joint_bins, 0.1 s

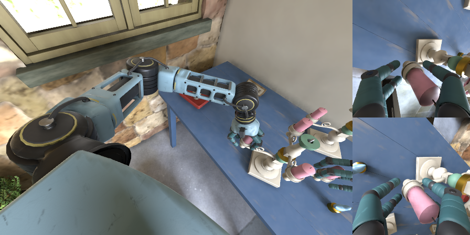R joints 91 58 -105 82 114 -72 -82, 508 -284 934, -6 36 -93, -16 92 37, 42, tips 19 -29 131, 19 29 131, -19 30 131, -19 -28 131. L joints 77 27 -88 98 -99 66 -11, 463 -21 933, 6 -36 -93, 15 -92 37, 44, tips 19 30 131, 19 -30 131, -19 -28 131, -19 28 131. Torso joints 729. Base. Camera 112 44 1420, 46 36 -81, 61 -79 0

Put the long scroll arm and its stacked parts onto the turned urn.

128 128 128 128 128 128 128 105 128 129 128 128 127 128 128 126 128 128 128 128 128 128 128 128 128 128 128 108 128 126 128 128 128 128 128 128 128 128 125 128 128 128 128 128
